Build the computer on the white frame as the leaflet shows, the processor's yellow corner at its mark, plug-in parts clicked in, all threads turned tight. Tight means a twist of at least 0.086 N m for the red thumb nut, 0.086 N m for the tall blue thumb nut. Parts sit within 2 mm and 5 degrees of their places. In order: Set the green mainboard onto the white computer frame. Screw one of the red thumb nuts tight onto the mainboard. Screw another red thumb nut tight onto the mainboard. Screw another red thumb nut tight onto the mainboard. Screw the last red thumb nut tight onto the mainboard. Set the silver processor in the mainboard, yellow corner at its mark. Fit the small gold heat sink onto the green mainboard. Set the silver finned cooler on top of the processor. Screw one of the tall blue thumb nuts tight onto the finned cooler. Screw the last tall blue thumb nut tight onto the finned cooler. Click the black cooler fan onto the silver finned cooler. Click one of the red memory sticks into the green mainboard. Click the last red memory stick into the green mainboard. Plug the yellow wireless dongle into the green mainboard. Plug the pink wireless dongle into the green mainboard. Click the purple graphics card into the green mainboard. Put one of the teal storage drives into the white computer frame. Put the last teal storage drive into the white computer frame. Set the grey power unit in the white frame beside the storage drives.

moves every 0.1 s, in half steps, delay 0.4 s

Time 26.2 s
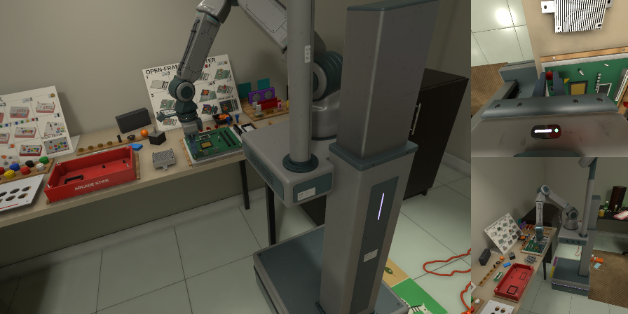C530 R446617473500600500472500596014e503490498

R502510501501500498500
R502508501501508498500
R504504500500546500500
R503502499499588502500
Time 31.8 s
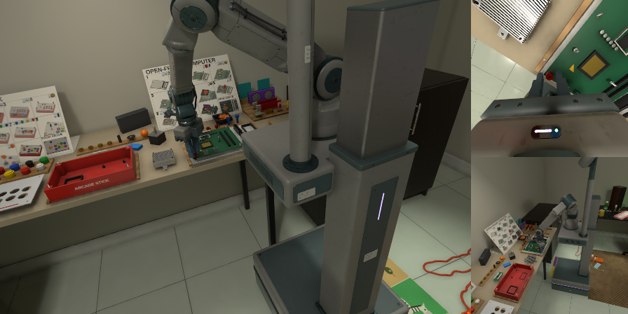C530 R446620473501600501541499591025e482494424

R503502502500388500500
R501500503500390500500
R502502501500390500500
R502502501500390500500
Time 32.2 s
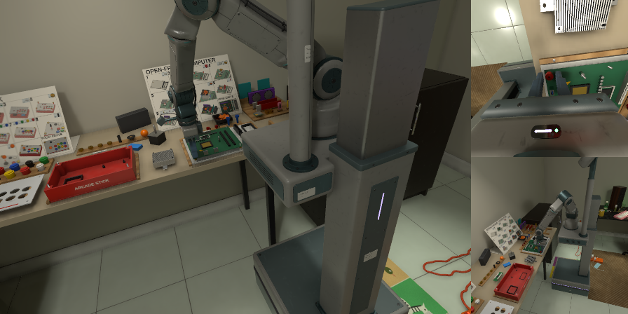C530 R446620473500600501463499593025e483489432

R503502502500390500500
R501500503500390500500
R502502501500388500500
R502502501500388500500
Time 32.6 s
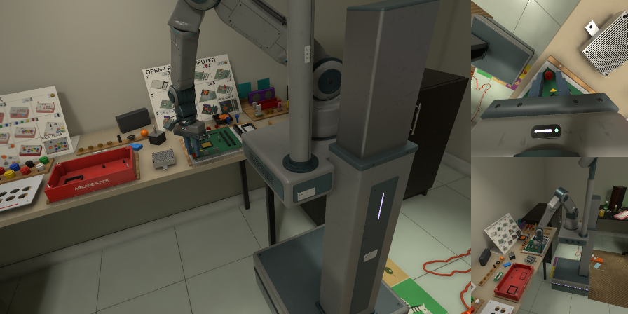C530 R446620473500600500408500538025e485486441

R502502501498390499500
R503500499498390499500
R503502499500390500500
R503502499499390502500
